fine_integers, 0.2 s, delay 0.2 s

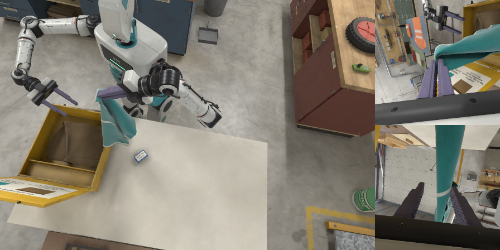R 448 -18 356, -14 97 -18, -99 -14 0, 58. L 382 208 630, 46 -74 -49, -27 42 -87, 4. Base. Camera 586 634 1330, -39 -17 -90, -60 79 11
44832,-1827,35567,-14523,12644,12153,5810,38195,20839,63017,-6982,24001,-13971,441,0,0,0

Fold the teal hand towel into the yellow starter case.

44822,-1836,35579,-14524,12641,12152,5810,38089,20822,63003,-6240,24492,-14185,0,-2,-1,-3
